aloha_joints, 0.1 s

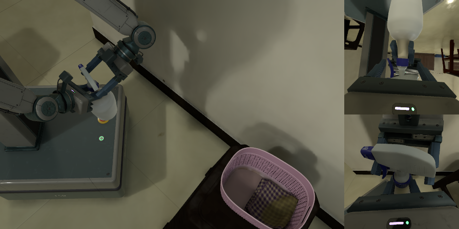R joints -23 -10 56 102 -36 -149, 232 3 533, 58 63 -51, 76 -65 6, 33. L joints 6 -12 40 25 -99 33, 224 -6 581, -74 -50 -44, 56 -83 0, 87. Torso joints 828. Camera 453 -541 1326, 1 49 -87, 100 -2 0
[0.105, -0.204, 0.703, 0.441, -1.731, 0.570, 0.79, -0.405, -0.179, 0.982, 1.773, -0.632, -2.603, 0.30, 0.828]

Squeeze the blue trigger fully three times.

[0.104, -0.204, 0.704, 0.441, -1.731, 0.569, 0.79, -0.406, -0.179, 0.985, 1.773, -0.633, -2.602, 0.22, 0.828]
